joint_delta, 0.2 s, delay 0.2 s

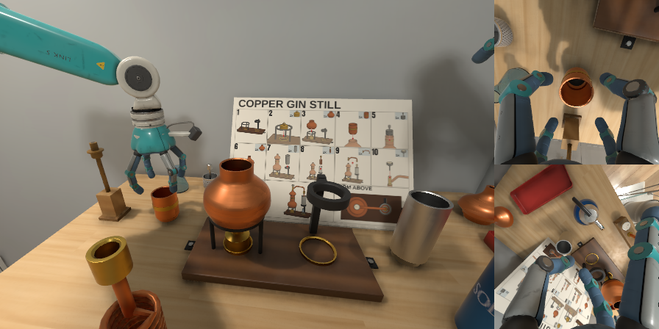R joints 95 36 -66 79 98 -101 -57, 500 -101 331, -1 0 -100, -51 86 0, 13, tips 0 -13 123, 95 0 110, 0 13 123, -96 0 109. L joints 53 84 -70 108 -95 68 -63, 400 430 101, 1 -1 -100, -16 -99 0, 83, tips 0 48 123, 48 0 123, 0 -48 123, -48 0 123. Torso joints 456. Base. Head 32 24. Camera 155 49 323, 77 48 -41, 53 -85 0

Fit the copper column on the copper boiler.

R500500500500500500500499t500500500i502500498m500500500r500500500 L473471487474469470502482t500491500i490500500m500510500r510500500
